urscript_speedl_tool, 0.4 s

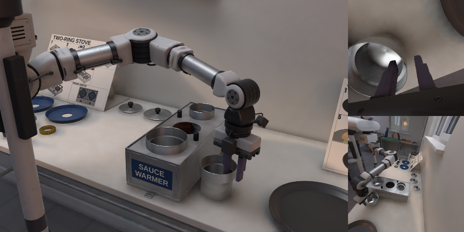R 168 500 762, 0 100 0, 73 0 -69, 29. Base. Camera 1445, 1 41 91, 100 -2 0

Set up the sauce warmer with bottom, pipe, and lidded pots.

speedl(in_tool([-0.001, 0.000, 0.004, 0.00, 0.00, 0.00]), a=5)
rq_move(255)
set_base([0.000, 0.000, 0.000])
